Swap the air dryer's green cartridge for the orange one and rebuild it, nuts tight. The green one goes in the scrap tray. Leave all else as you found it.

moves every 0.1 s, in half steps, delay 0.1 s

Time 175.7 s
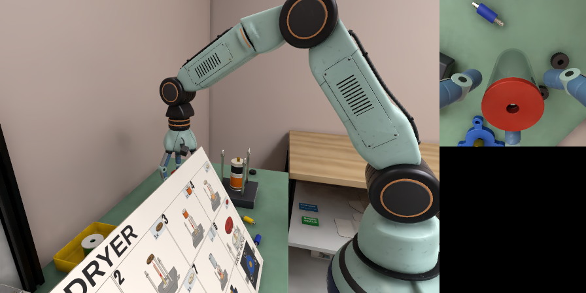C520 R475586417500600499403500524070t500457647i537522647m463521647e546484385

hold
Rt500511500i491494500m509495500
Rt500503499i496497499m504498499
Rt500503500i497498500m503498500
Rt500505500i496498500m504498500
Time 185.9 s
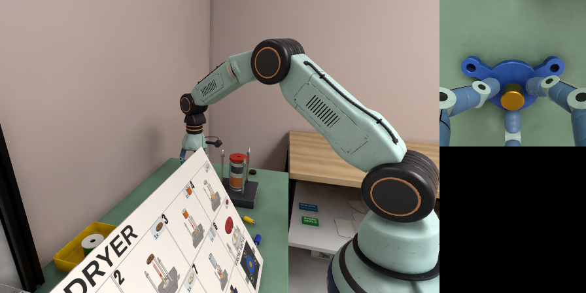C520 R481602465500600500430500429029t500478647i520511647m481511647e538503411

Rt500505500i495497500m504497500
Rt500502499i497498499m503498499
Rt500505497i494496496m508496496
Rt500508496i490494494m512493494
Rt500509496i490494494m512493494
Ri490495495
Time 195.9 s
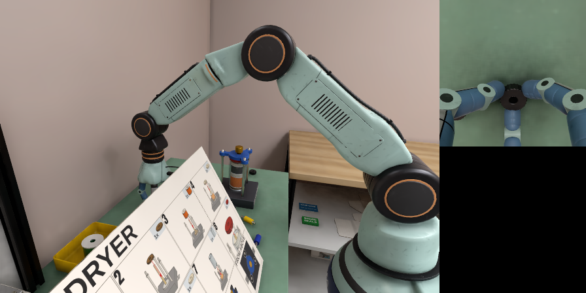C520 R458606410500600499424500435022t500482646i516510646m483510646e528499386

hold
R500482500
R502462499500498500500
R513440501500496500500
R528424506500492500500
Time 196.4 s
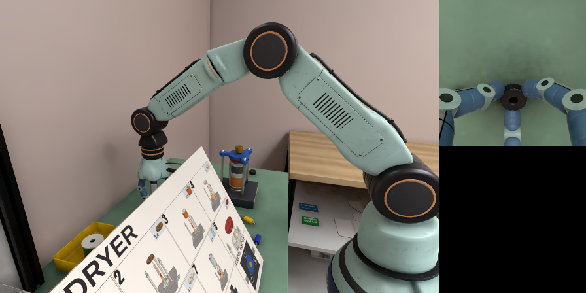C520 R458601410500600500425500434022t500482646i516510646m483510646e531496386

R551414510500484500500
R571410512499476498500
R581406513499474498500
R587406514499472498500
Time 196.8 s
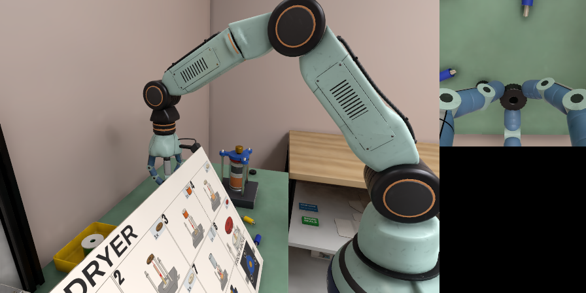C520 R468584412499600500433499426022t500482646i516510646m483510646e542486384

R588408516499472498500
R589412515501472497500
R600430517501472497500
R614450521499472498500
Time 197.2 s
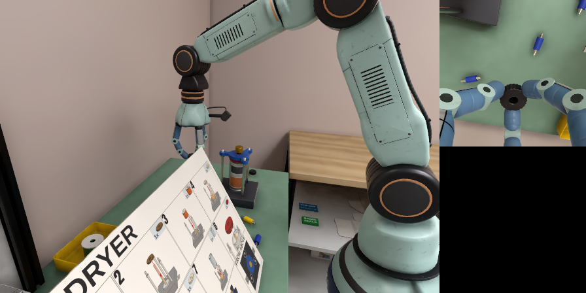C520 R490562416499600500452499412022t500482646i516510646m483510646e566472376

R621474521499472498500
R618494518501474497500
R595510516501480497500
R570520513501484497500
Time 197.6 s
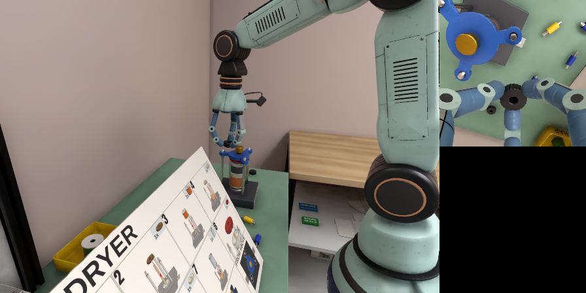C520 R513558420499600499468499405022t500482646i516510646m483510646e579468370

R538530507
R515536502
R503524501
R500508500
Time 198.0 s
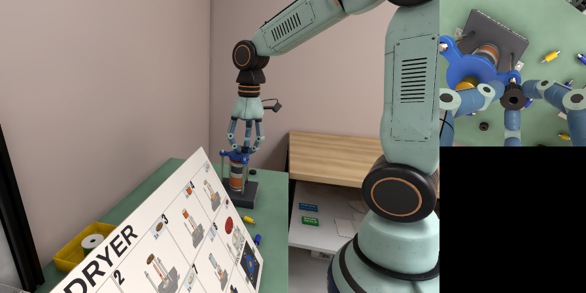C520 R522564421500600500475500403022t500482646i516510646m483510646e581468368

hold
hold
R500506500
R500512500
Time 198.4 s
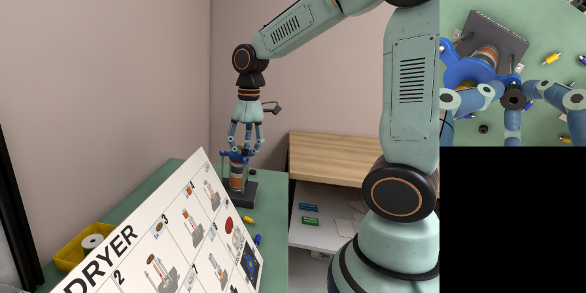C520 R522565421500600500475500403022t500482646i516510646m483510646e581468368

R501514502
R500512500
R500506500
hold
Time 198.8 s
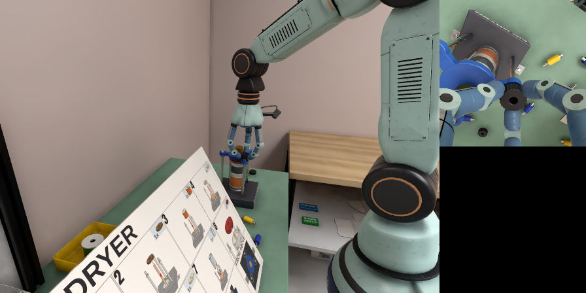C520 R522567421500600500475500403022t500482646i516510646m483510646e580468369

hold
R500502500500538500500t500509496i489492494m513494494
R500502500500576500500t500508497i490493495m511495495
R500502500500592500500t500507497i491494495m510495495
R500502500500594500500i491495496m508495496
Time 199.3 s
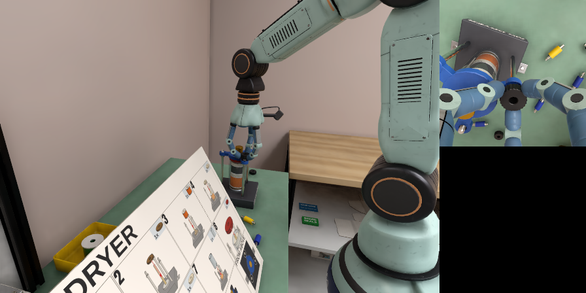C520 R522567421500600500443500418022t500482646i517509646m483510646e580468369

R500502500500592500500t500506498i491496496
R500502500500588500500t500504498i493497497m505496497
R500502500500554500500t500502499i498499499m502499499
R500502500500518500500t500499500i501500500m499501500
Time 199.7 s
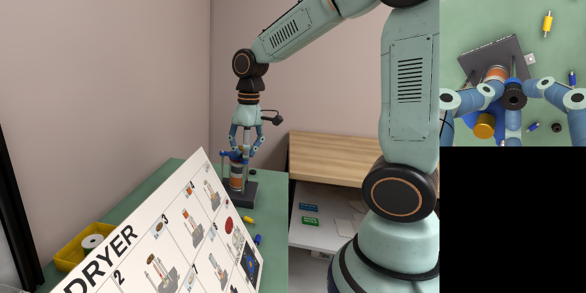C520 R522567421500600499405500469023t500481646i518509646m483511646e580468369

Rt500497500i503501500m498502500
Rt500497500m497501500
Ri502501500
R500498500t500498500i501501500
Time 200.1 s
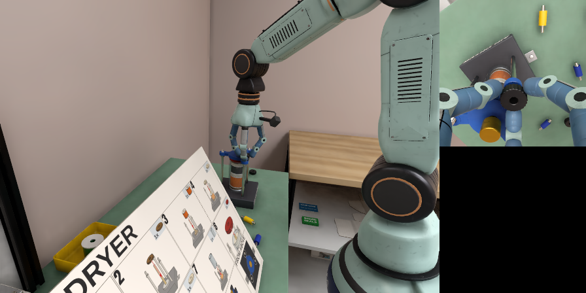C520 R522568421500600499404500472029t500478646i520510646m481512646e580468369

R500490500t500498500i501501500
R500484500i500501500
R499482498i500501500
R500486500500494500500t500504500i496499500m503498500
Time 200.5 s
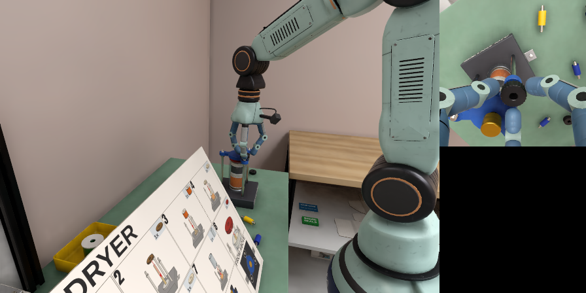C520 R522565421500600500404500472032t500476646i521511646m480512646e581468368

R498492501500460500500
R498498501500422500500t500504500i496498500
R500500500500404500500t500501500i499500500
R502500499500400500500t500506498i492495497m507495497
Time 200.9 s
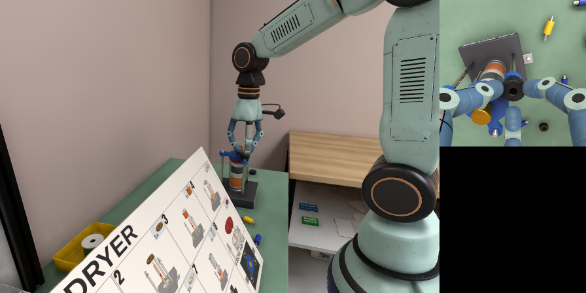C520 R522564421500600500428500430024t500481646i517510646m482510646e581467368

R500500500500400500500t500501500i498499500m502498500
R500500500500400500500t500507497i491495495m508495496
R500500500500398500500t500498501i502501501m498502501
R500500500500400500500t500506498i492496497m507496497
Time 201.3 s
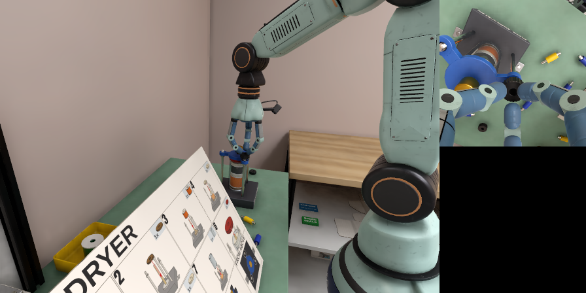C520 R522564421500600500486500401011t500485644i511506644m488507644e581467368

R500500500500402500500t500511495i486492492m513492492
R500502500500406500500t500497501i504502502m496502502
R500508500500442500500t500492504m492505505
R500512500500490500500
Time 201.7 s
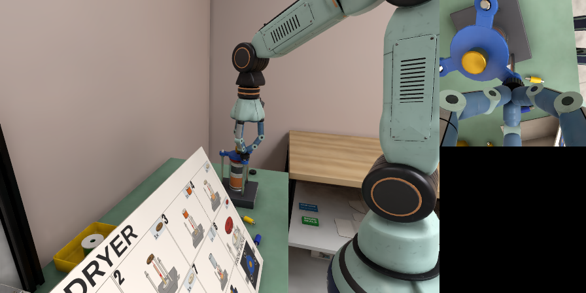C520 R522564421500600500553500415007t500487644i509505643m490505643e581467368

R500508500500548500500
R502508499500594500500i505503503m495503503
R500508500500616500500i505504503
R500508500500622500500i506505504m493503504
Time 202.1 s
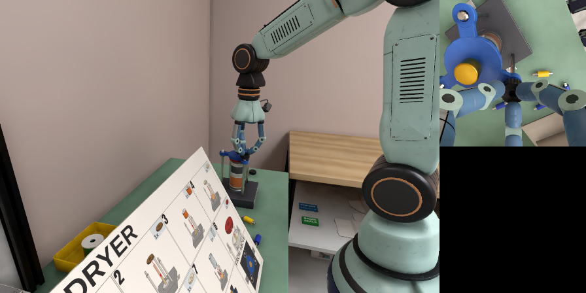C520 R522564421499600500501500400014t500482647i512506644m489508644e581467368

R500508500499620498500i507506504
R500510500499622498500i507507504m492503504
R500510500502620499500i508507504m491503504
R499510498502620499500i508507504m490503504
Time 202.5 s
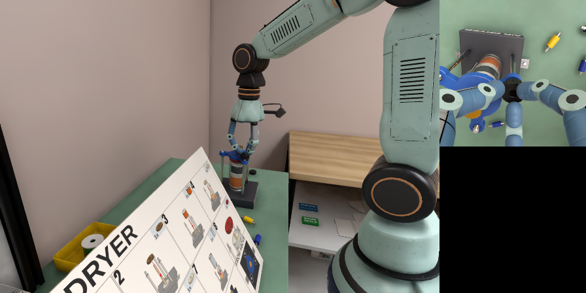C520 R522564421500600500423500436015t500482647i513506645m489509645e581467368

R499510498500622500500i509508505m489503505
R498510501500620500500m488503505
R498510501499622498500i510509505m488503505
R498510501499624498500i510509505m487503505
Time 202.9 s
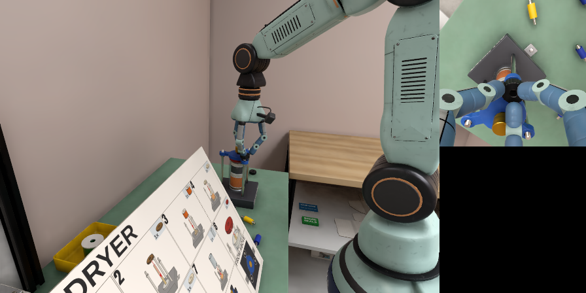C520 R522564421500600500400500509016t500482647i513507645m488508645e582467368

R498510501500622500500i511509505m487503505
R498510501500622500500i511509505m486504505
R499512503500620500500i512509505
R501512502499622498500i498498499m486505505
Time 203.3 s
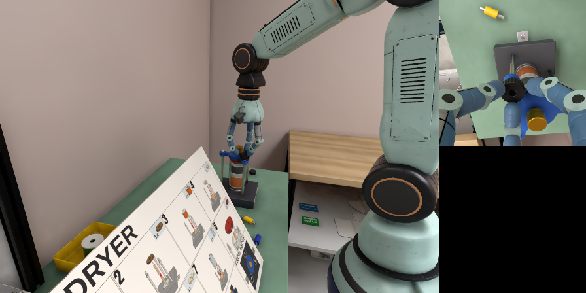C520 R522564421499600500454500589025t500482647i523516650m486507645e581467368

R503510501499622498500i493494497
R502510499500622500500m485507506
R502510499500620500500i496496498
R502510499500620500500m485507506
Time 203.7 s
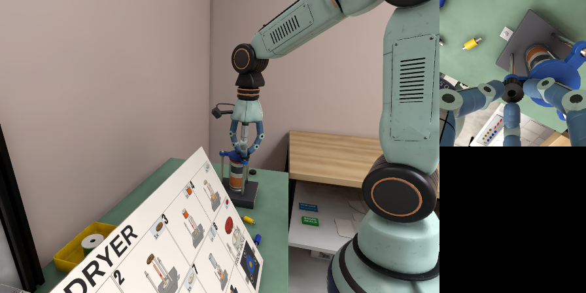C520 R522564421500600500540500591019t500482647i517510647m486507645e581468368

R503510501500622500500m484507506
R502510499500622500500m484508506
R502510499500620500500m483508506
R502510499500620500500m483508506
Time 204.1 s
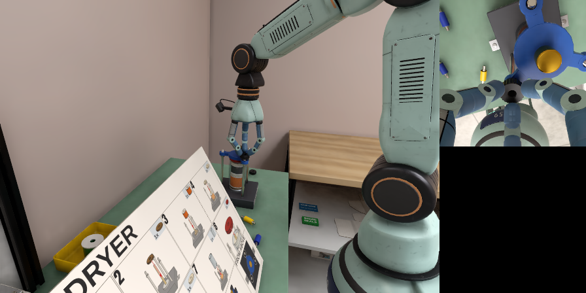C520 R522564422500600500597500526019t500482647i516509647m486508646e581468368

R502510499500622500500m483508506
R501510497500614500500m483508506
R501512497500572500500m483508506
hold
